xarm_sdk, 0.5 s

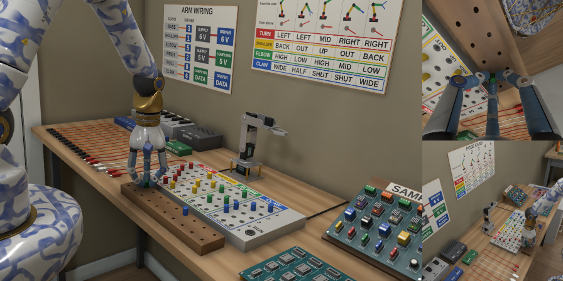R 436 110 16, 0 0 -100, -50 86 0, 13, tips 0 -14 146, 13 7 147, -12 7 147. Base. Camera -33 -687 415, 62 73 -29, 78 -63 7
arm.set_servo_cartesian([436.1, 110.4, 15.9, -179.9, 0.0, -149.7])
arm.set_gripper_position(76)
arm.move_thumb(0.0, -14.5, 146.2)
arm.move_index(12.6, 7.1, 146.6)
arm.move_middle(-12.3, 6.8, 146.6)
base.move(0.0, 0.0, 0.0)

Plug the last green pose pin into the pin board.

arm.set_servo_cartesian([436.5, 109.9, 25.8, -179.9, 0.1, -149.7])
arm.set_gripper_position(0)
arm.move_thumb(0.0, -2.2, 140.7)
arm.move_index(-3.7, -1.9, 137.7)
arm.move_middle(4.2, -2.2, 137.5)
base.move(0.1, 0.1, 0.0)
